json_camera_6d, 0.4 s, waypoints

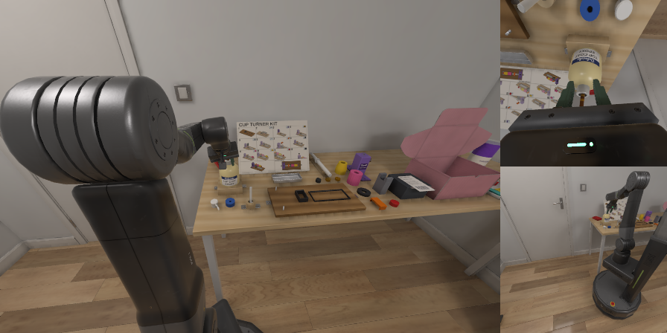R -99 -11 725, 3 46 89, -97 22 -8, 36. Head -34 31. Camera 1318, 0 -86 -51
{"arm": {"position": [-0.099, -0.011, 0.725], "rotation": [0.231, 0.860, -0.455, -0.972, 0.219, -0.081], "gripper": 0.036}, "head": [-0.601, 0.539]}

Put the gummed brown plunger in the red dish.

{"arm": {"position": [-0.104, -0.067, 0.728], "rotation": [-0.032, 0.953, -0.302, -0.999, -0.019, 0.045], "gripper": 0.036}, "head": [-0.602, 0.539]}
